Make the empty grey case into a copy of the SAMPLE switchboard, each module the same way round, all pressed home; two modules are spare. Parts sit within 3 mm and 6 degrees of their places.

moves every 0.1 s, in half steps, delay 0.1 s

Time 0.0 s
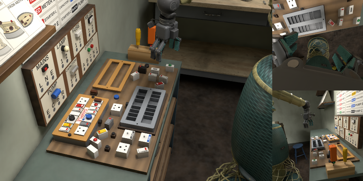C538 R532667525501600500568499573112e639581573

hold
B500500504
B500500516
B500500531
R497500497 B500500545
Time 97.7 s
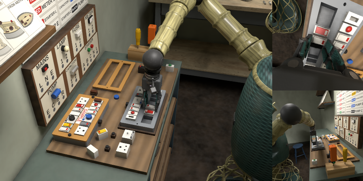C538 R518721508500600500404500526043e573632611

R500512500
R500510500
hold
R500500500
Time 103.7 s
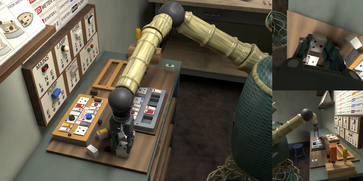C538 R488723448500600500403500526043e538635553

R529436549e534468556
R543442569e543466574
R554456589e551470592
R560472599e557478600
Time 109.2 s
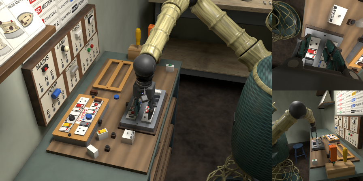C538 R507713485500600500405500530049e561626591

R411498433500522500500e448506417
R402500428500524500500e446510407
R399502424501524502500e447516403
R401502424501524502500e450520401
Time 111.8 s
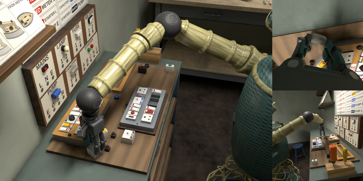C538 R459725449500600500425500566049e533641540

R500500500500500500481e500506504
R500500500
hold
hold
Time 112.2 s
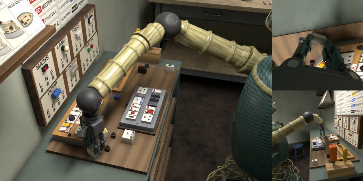C538 R459725449500600500425500566043e533642541

hold
hold
R500490500
R503480503
R514460514500498500500
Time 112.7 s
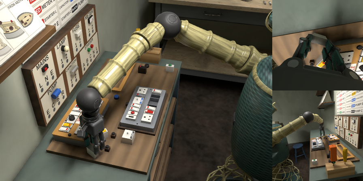C538 R459724449500600500425500566043e533641541

R525444527500494500500e520468537
R543432548500490500500e532456563
R561436567500486500500e542452583
R575448581500484500500e550454599
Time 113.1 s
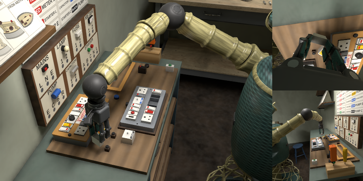C538 R466712457499600500421499562043e538634548

R582466589501482497500e552466604
R584482593501482497500e555476608
R586492592501482497500e556486605
R586498592501482497500e560492604
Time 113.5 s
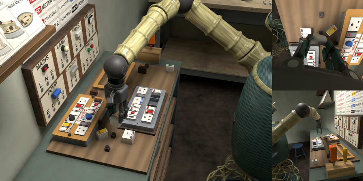C538 R484706476498600500414499551043e550626571

R586498592501480497500e564496602
R586500592501480497500e568500601
R586500592501482497500e571504599
R582500589501482497500e574508594
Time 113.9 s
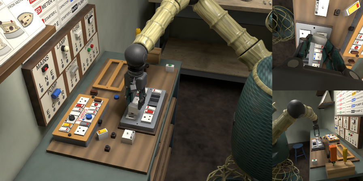C538 R502706496499600500408499538043e563625593

R578502582501484497500e570512585
R563510566501486497500
R545518547501490497500
R525530527501494497500
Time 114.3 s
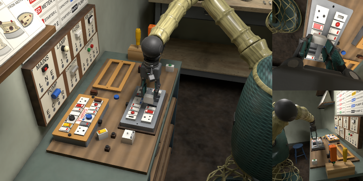C538 R518708513499600500404499527043e580627613

R511538513
R504536505e492518507
R503526501
R500514500
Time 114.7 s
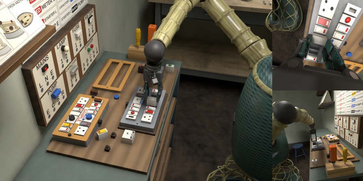C538 R519714514500600500403500526043e580630615

R499506498
hold
hold
hold
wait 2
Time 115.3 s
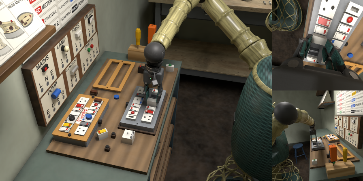C538 R519716514500600500403500526043e579631615

hold
R500502500
R502504499
R502506499
R500508500
R500512500
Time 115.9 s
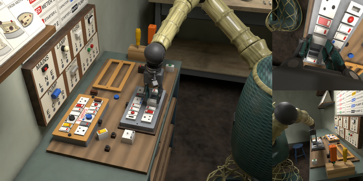C538 R519717514500600500403500526043e579631615

R500512500
R499510498
R501510497
R502512499
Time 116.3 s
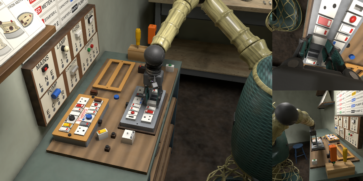C538 R519719514500600500403500526043e578632615

R500512500
R500512500
R502512499e495512504
R502510499
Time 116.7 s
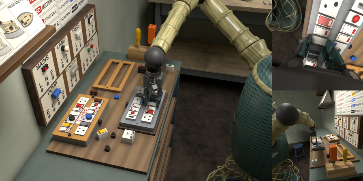C538 R519722514500600500404500526043e577633615

R500510500
hold
hold
R500502500500500500510
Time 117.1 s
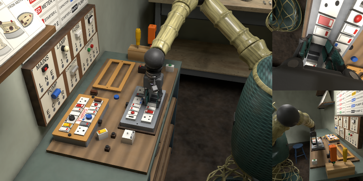C538 R519723515500600500403500526043e577634615

R500500500500500500509
hold
hold
hold
hold
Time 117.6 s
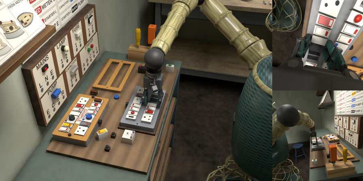C538 R519723515500600500403500526052e577634615

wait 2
R499490498
R499480498
R499466498
R497458497500498500497
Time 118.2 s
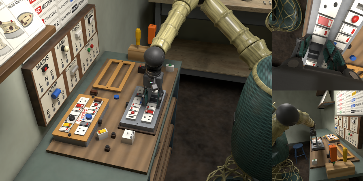C538 R519719514500600500403500526052e578632615

R484464487500492500500e494492489
R468476471500486500500e472500476
R446490452500478500500e446506454
R429496435500470500500e430510439
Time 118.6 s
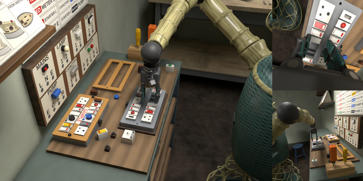C538 R514713510500600500402500519049e576631613

R416500425500464500500e421514427
R410500420501462502500e419520419
R407502417501462502500e422524416
R406502415499460503500e425528415
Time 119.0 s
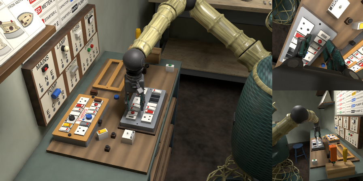C538 R496713494501600500400501492049e560634597

R406500415499460503500e430528411
R408502419501460502500e434532409
R416510425499464503500e443534415
R427516436499470503500e453534426
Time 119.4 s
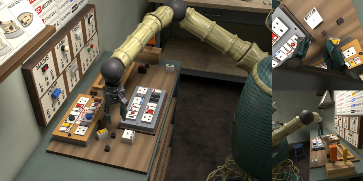C538 R477713477501600500407501463049e545640578

R446518454500478504500e466528444
R465514470500486504500
R484508485499492503500
R493504494
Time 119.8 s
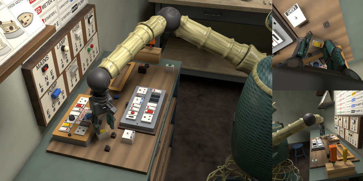C538 R466716468500600500413500450049e537646565

hold
hold
hold
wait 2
R500510500
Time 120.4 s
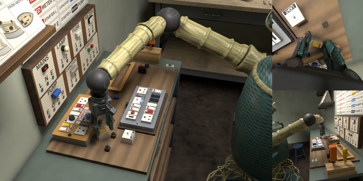C538 R466717467500600499414500450049e536646564

R500522500
R500532500
R500532500
R500524500e494514500
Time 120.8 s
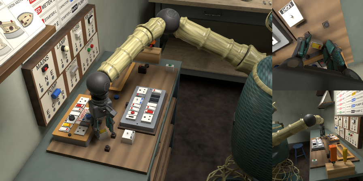C538 R466722467500600499414500450049e536649564

R500516500e496512501
R500508500e498506501
R502504499e500500500
hold
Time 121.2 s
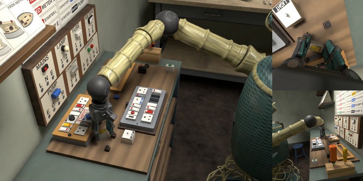C538 R466725467500600499414500450049e535650565

hold
R500500500500500500481
hold
hold
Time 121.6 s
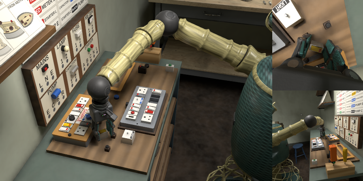C538 R466725467500600499414500450046e535650565

hold
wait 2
R500490500
R501478502
R510460509500504500500e511480511
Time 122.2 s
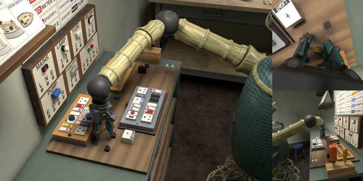C538 R466725467500600499414500450043e535650565

R521444522500508500500e520472525
R539436541500516500500e534460545
R557436560502524499500e548452565
R573448575502528499500e558454581
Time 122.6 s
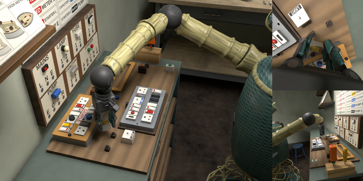C538 R470714472499600500410499455043e540643570

R580466583499532498500e566462591
R584484588499534496500e571470593
R587492591499534496500e575476592
R587498591501534497500e579480590
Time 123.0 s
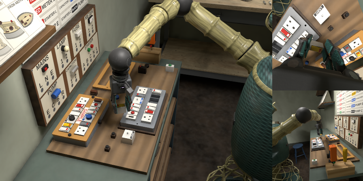C538 R489706492499600499402499480043e558633594

R587500591501536497500e582484587
R587500591501536497500e585490584
R585500590501534497500e590494582
R579500581501532497500e584498571
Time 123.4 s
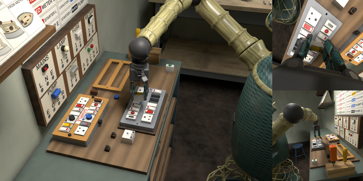C538 R506706509499600500400499503043e572631609

R569502570501528497500
R549508552501520497500
R532518533501512497500
R517532517501506497500
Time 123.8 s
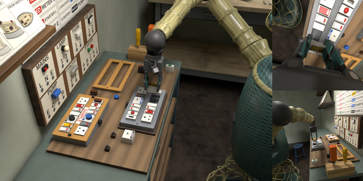C538 R520707524499600500403499523043e588631622

R507540506e495520510
R503536501500502500500
R500526500
R500512500
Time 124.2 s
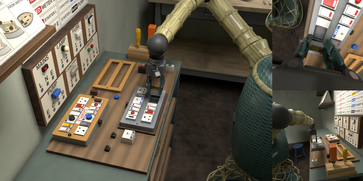C538 R522714526500600500403500526043e589634624

R499504498
hold
R500500500
hold
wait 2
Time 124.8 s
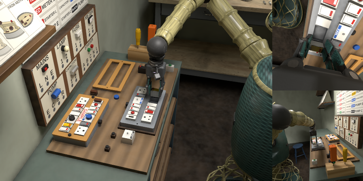C538 R522716527500600500404500526043e589635624

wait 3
R501502497
R501504497
R499506498
R500508500
R500510500
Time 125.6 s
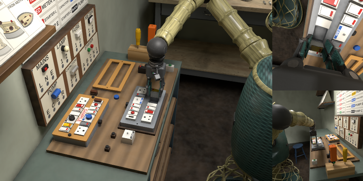C538 R522717526500600500404500526043e588635624

R502510499
R501512497
R500512500
R500512500
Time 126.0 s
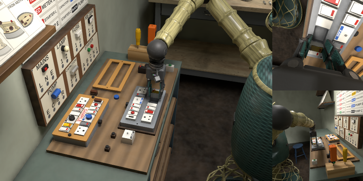C538 R522719526500600500403500526043e588635624

R500510500
R502510499
R501510497
R499512498
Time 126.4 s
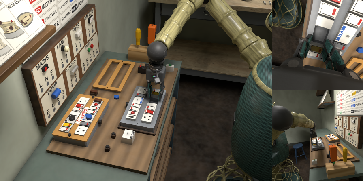C538 R522722526500600500404500526043e587636624

R499510498e495512504
R500506500e498510505
R500500500e502496499
hold
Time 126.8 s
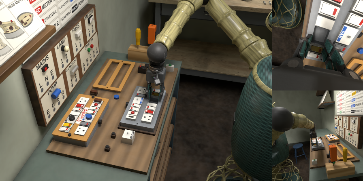C538 R522723526499600500403499526043e586637624

hold
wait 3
R499500498500500500510
R499500498500500500509
hold
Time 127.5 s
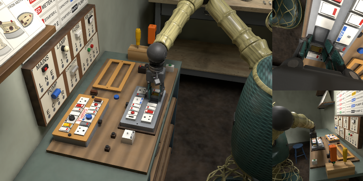C538 R522723526500600500404500526043e586636624

R500498500
hold
hold
hold
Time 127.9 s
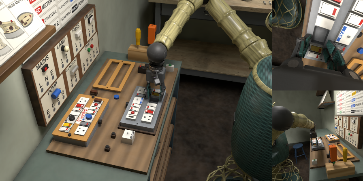C538 R522723526500600500404500526052e587636624

R502492499
R500480500
R498466501
R496460506500500500478
R488468524
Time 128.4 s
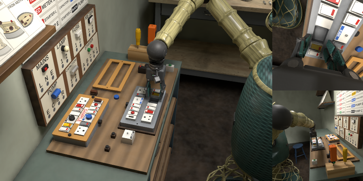C538 R522719526500600500404500526052e588634624

R478480544e520512520
R464492569e524524530
R454498590e529528532
R448500601e529530532
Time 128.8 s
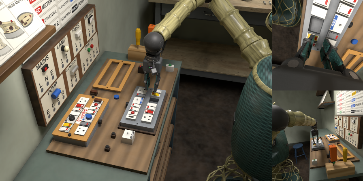C538 R517714536500600500404500526030e593636628

R444500608e526530529
R441500612e522526524
R442502613e518524521
R443504611e513524517
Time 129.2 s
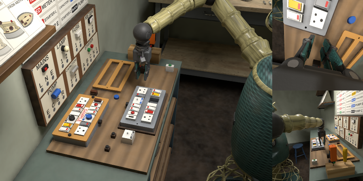C538 R504714561500600499403501526030e599644635

R444510606e505524513
R450522595e499524509
R459530579e496524508
R472530555
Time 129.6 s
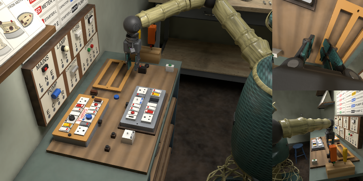C538 R494716581500600499403501526030e600648637

R482522532
R492512514
R497504503
hold
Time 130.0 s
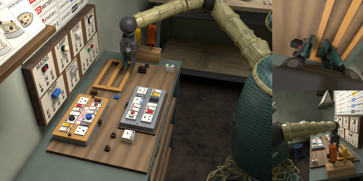C538 R490721590500600499404500526030e599651638

hold
R499500498
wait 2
R499512498
R499524496
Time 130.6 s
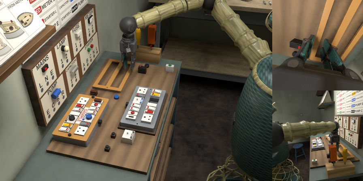C538 R490721590500600500404500526030e599651638

R499530496502498499500
R500530496
R500524496
R499518498e498514505
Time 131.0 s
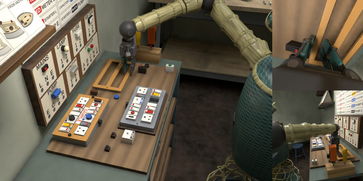C538 R489727589500600500403500525030e598652638

R500510500
hold
hold
R499498498500500500478
